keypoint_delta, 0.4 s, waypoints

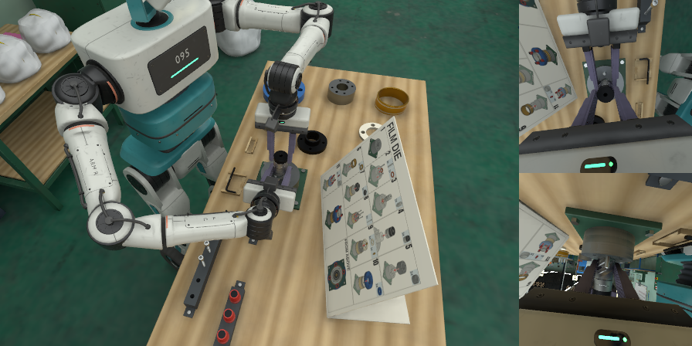R 42 743 587, 24 39 89, -97 0 25, 39. L 42 683 587, 0 100 0, -98 0 19, 40. Base. Camera 824, -2 79 61, 100 3 0

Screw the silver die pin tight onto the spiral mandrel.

R501498500489502502508502496 L500500500489499500511500501 B500500500
